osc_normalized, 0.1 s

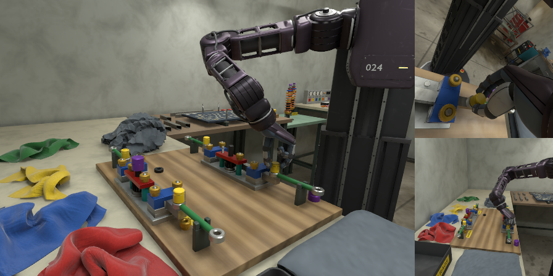R 284 -228 96, 0 0 -100, -58 82 0, 18, tips 12 20 105, 21 50 106, 5 51 106, -8 34 55, -18 32 50. Base. Camera 928 -140 319, -89 -39 -25, -41 91 3

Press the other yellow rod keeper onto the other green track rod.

[0.000, 0.000, 0.000, 0.000, 0.000, 0.000, 1.00, 0.006, 0.045, -0.019, -0.005, -0.020, -0.011, -0.006, -0.021, -0.010, 0.000, 0.000, -0.012, 0.005, 0.000, -0.012, 0.000, 0.000, 0.000]
